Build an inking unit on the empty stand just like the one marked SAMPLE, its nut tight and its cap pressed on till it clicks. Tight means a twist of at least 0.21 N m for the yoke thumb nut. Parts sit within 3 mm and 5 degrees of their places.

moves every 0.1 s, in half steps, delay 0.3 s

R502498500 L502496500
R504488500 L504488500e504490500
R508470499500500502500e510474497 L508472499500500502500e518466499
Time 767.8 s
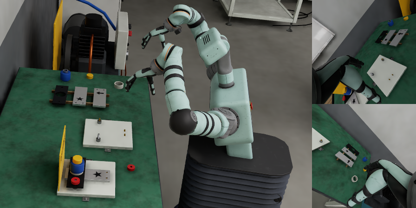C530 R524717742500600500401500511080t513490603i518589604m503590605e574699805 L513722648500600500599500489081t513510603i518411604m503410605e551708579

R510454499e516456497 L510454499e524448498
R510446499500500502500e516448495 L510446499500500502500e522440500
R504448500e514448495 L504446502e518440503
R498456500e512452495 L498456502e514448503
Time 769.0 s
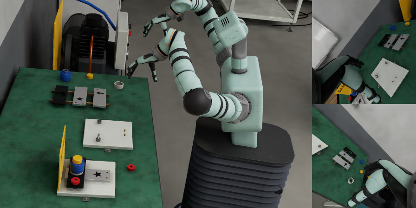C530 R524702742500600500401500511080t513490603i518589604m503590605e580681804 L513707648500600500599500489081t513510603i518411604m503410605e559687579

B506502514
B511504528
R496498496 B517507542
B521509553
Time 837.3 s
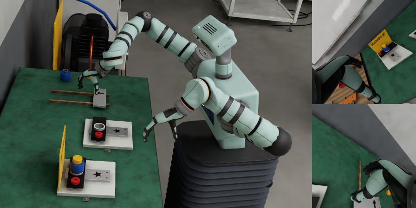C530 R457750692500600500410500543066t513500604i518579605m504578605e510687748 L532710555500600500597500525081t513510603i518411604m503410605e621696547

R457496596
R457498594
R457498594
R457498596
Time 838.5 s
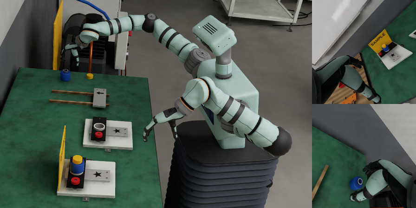C530 R427752754500600500410500543066t513500604i518579605m504578605e517699773 L532710556500600500597500525081t513510603i518411604m503410605e621696547

R498532506
R502516500
hold
hold
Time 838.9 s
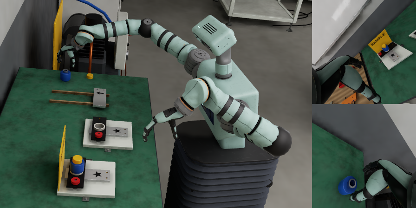C530 R421761765500600500410500543066t513500604i518579605m504578605e515705772 L531710556500600500597500525081t513510603i518411604m503410605e621696547

hold
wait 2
R506496496
R506494496
hold
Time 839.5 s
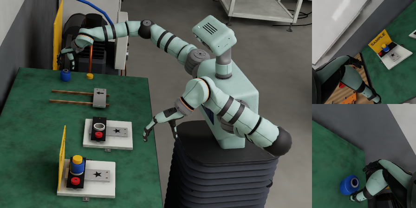C530 R421763765499600500410499543066t513500604i518579605m504578605e515706772 L532710556500600500597500525081t513510603i518411604m503410605e621696547

hold
hold
R502516498
R502536496500500498500
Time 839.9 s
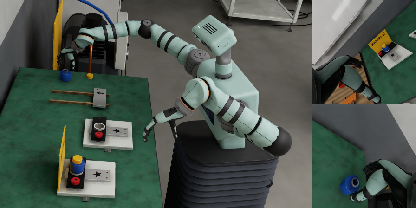C530 R422763765499600500410499543066t513500604i518579605m504578605e515706773 L532710556500600500597500525081t513510603i518411604m503410605e621696547

R502540498
R502536500
R504526500
R504514500
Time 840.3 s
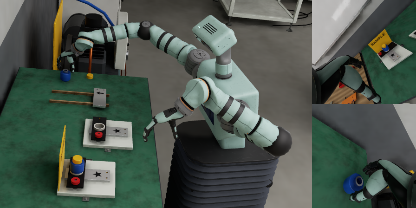C530 R421768764501600500410500544066t513500604i518579605m504578605e514707772 L532710556500600500597500525081t513510603i518411604m503410605e621696547

R502504500
hold
hold
Rt500503500i500497500m500497500
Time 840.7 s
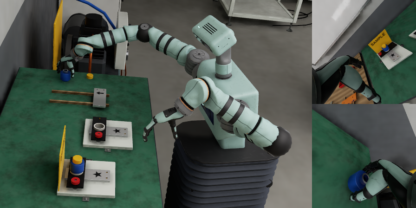C530 R421774764500600500410500543066t513500604i518579605m504578605e513710772 L532710556500600500597500525081t513510603i518411604m503410605e621696547

Rt500509500i500492500m500492500
Rt500512500i500488500m500488500
Rt500503500i500499500m500499500
Rt500508500i500496500m500498500
Rt500503500i500496500m500496500
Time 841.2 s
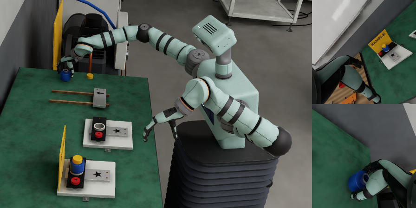C530 R421774764500600500410500543055t513505604i518573605m504573605e513710771 L532710556500600500597500525081t513510603i518411604m503410605e621696547

Rt500499500i500496500m500495500
Rt500502500i500498500m500500499
Rt500511499i500496499m500500499
Rt501518497i499492499m500498499
Ri499491499m500495499
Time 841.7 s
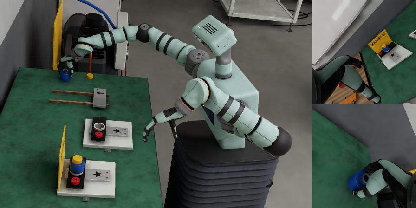C530 R421774764500600500410500543046t513510605i518569606m504568606e513710771 L532710556500600500597500525081t513510603i518411604m503410605e621696547

R504494500t501516497i499488499m500493499
R504486500
R504468500t501515498
R506448494t501514498i500489499
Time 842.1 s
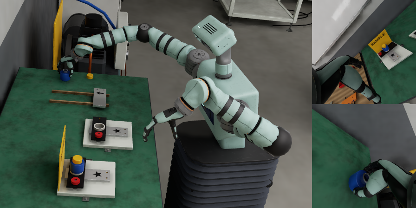C530 R421774764500600500410500543043t513513604i518569605m503569605e513710771 L532710556500600500597500525081t513510603i518411604m503410605e621696547

R514430475i500490499m500495499
R524424454t501513498i500491499
R535434435i499492499
R540450423t501512498
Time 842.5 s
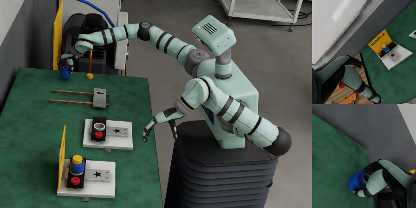C530 R422768764500600500410500544043t513512604i518568605m503568605e514708772 L531710556500600500597500525081t513510603i518411604m503410605e621696547

R543466414
R545476410t501512499m501496500e498470480
R547484410
R549490408t501513498
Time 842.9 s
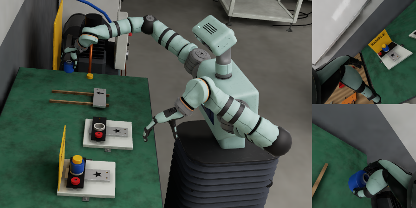C530 R428755750500600501410500543043t513512604i518568605m503568605e517699773 L532710556500600500597500525081t513510603i518411604m503410605e621696547

R547494406
R547496408
R547498410
R547498410
